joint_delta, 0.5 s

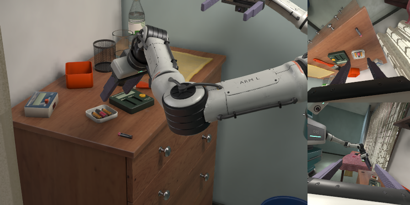R joints 32 45 -2 85 -50 91 -67, 468 -225 278, 5 100 -7, 100 -4 6, 128. L joints 72 37 -72 93 55 -64 34, 646 124 110, 58 -24 -78, 38 92 0, 65. Torso joints 325. Camera -58 1214 728, 42 -79 -45, -88 -47 0

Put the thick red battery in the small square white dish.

L502503501509500492505500
